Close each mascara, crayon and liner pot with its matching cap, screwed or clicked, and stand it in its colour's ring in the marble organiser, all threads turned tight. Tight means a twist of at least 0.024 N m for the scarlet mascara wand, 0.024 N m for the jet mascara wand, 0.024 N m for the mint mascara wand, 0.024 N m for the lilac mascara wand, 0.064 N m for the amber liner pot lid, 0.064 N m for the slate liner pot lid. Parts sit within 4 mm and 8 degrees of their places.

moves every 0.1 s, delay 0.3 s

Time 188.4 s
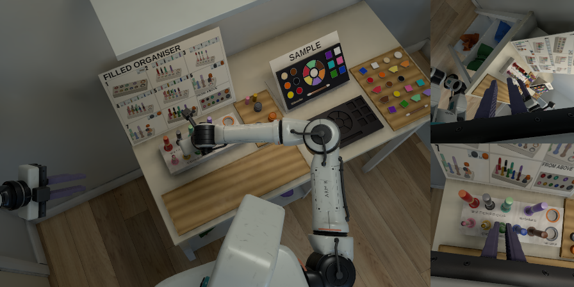C568 R483802373486595529590500544014e564718343 L406760329552576539507450586023e373724229

hold
R500500500500500500510
R500500500500500500508
hold
hold
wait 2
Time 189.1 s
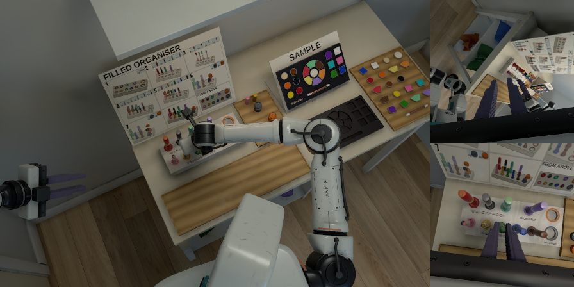C568 R483802373486595528590500544014e564718343 L406760329552576539507450586023e373724229

R500498500
R500489500
R501478502
R506471508
R513470515501500501497
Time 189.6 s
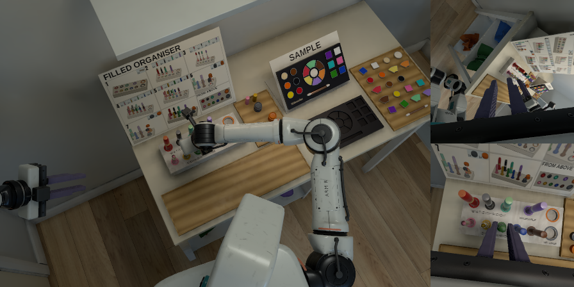C568 R483801373486595528590500544022e564718343 L406760329552576539507450586023e372724229

R526476530504500502500e525490496
R536485542505500502500
R541494548506500503500
R542502550507500503500
R542508549507500503500
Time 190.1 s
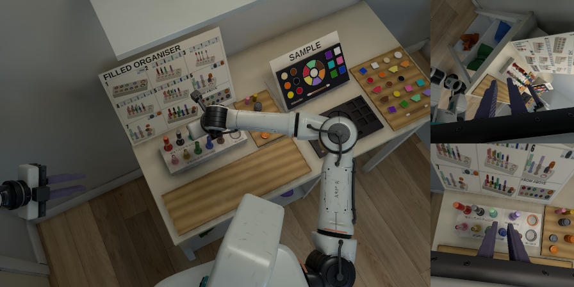C568 R491787383484594532590500544019e572712342 L406760329553576539507450586023e373724229

R541512548506500503500
R539519546506500503500
R537525544506501502500
R530530535505501502500e507518500
R521531525504500502500e504516500
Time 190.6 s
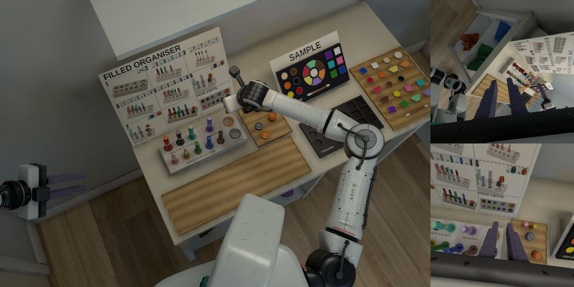C568 R516791412478588543589501545019e591721339 L406760329553576539507450586023e373724229

R511526514
R504519505
R501510501
hold
hold
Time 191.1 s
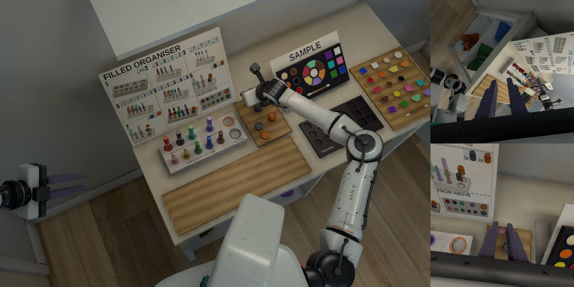C568 R527806424476585547590501544019e593729339 L406760329552576539507450586023e373724229

hold
R499505501
R499511501
R500514501
R501513501
R500512500
